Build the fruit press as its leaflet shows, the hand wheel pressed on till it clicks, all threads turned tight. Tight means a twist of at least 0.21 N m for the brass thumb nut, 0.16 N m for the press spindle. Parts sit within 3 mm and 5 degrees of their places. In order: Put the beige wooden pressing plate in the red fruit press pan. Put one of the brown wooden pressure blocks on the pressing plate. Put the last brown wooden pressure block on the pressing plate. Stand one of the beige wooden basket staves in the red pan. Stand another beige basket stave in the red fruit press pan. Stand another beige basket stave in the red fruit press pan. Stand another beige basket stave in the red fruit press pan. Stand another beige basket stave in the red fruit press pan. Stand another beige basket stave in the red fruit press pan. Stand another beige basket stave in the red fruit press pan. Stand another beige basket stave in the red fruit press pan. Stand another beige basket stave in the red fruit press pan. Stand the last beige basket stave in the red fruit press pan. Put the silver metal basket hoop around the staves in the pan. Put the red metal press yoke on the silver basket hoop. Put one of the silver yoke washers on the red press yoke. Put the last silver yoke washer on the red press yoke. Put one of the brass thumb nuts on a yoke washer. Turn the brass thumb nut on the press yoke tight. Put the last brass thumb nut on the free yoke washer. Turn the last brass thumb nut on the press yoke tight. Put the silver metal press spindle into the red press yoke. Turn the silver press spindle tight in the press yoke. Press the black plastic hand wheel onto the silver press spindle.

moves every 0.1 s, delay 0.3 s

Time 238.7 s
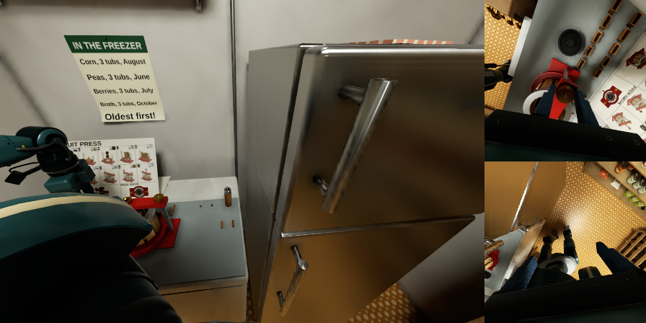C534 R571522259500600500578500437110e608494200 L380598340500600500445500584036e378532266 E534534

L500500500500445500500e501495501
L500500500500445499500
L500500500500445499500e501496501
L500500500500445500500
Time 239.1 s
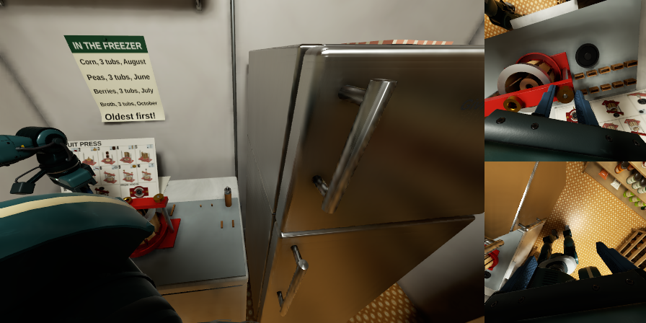C534 R571522259500600500578500437110e608494200 L380598340499600500401499516036e378530266 E534534

L500500500500445500500e501495501
L500500500500445500500
L500500500500445500500e501495501
L500500500500445500500
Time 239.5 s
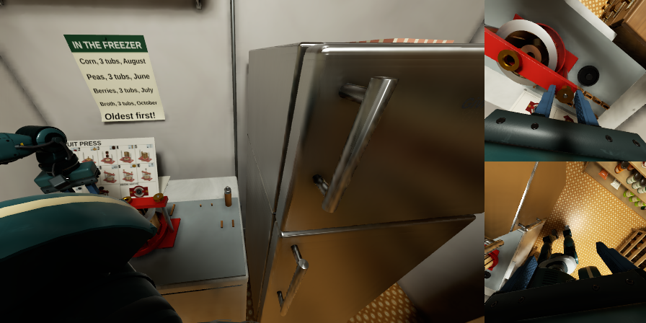C534 R571522259500600500578500437110e608494200 L380598340500600500422500437036e378528266 E534534

L500500500500448500500
L500500500500462500500e501496502
L500500500500477500464
L500500500500489500500
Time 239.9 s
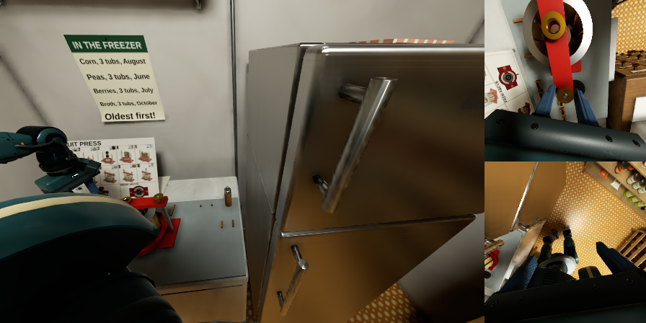C534 R571522259500600500578500437110e608494200 L380598340499600500493500400036e379525267 E534534

hold
hold
L500500500500504500500
L500500500500524500500
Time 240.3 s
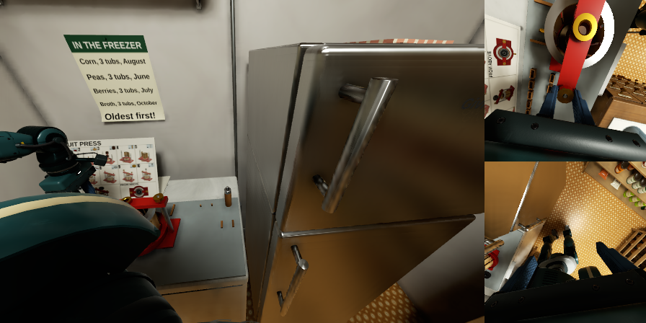C534 R571522259500600500578500437110e608494200 L380598340499600500514500401027e379524267 E534534

L500500500500545500500e498508498
L500500500500554500500
L500500500500556500500
L500500500500556500500e498508497
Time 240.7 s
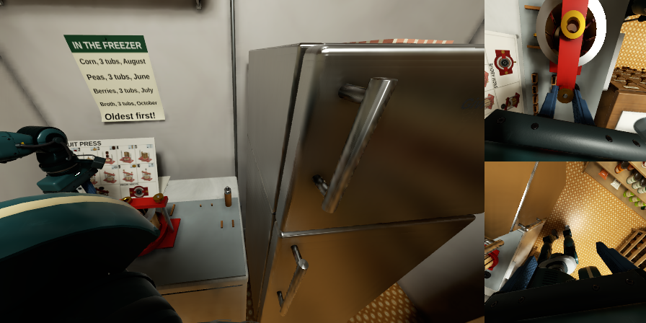C534 R571522259500600500578500437110e608494200 L380598340500600500479500402027e379526267 E534534

L500500500500556500500
L500500500500557500500
L500500500500556500500e499506499
L500500500500556501500
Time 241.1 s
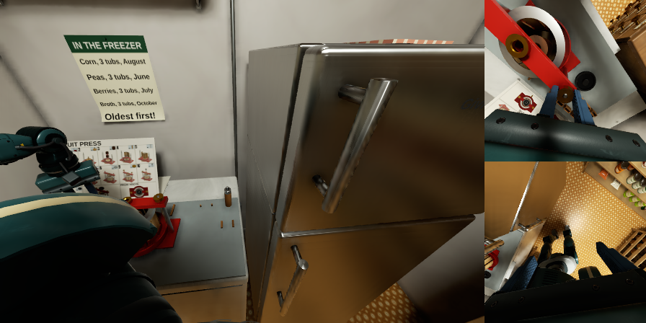C534 R571522259500600500578500437110e608494200 L380598340500600501413500451027e378529266 E534534

L500500500500556501500e499506499
L500500500500556501500
L500500500500557501500e499506498
L500500500500557501500
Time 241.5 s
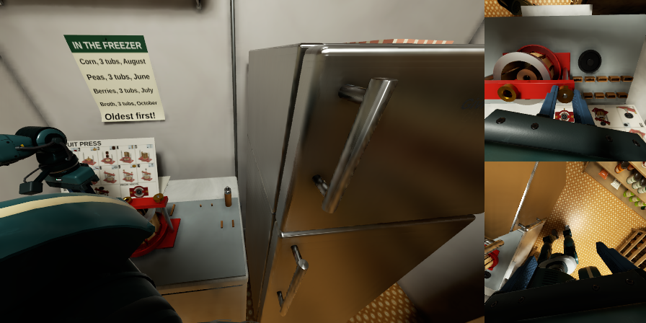C534 R571522259500600500578500437110e608494200 L380598340500600500406500533027e378531266 E534534

L500500500500556501500
L500500500500556501500e499505498
L500500500500556501500
L500500500500557500500
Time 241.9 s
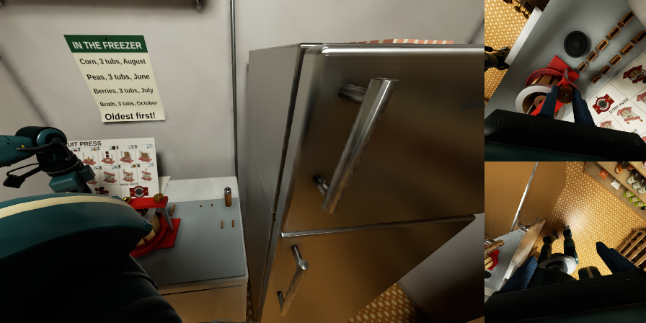C534 R571522259500600500578500437110e608494200 L380598340500600500463500593027e377533266 E534534

L500500500500553500500e500502499
L500500500500533500500
hold
L500500500501503500500
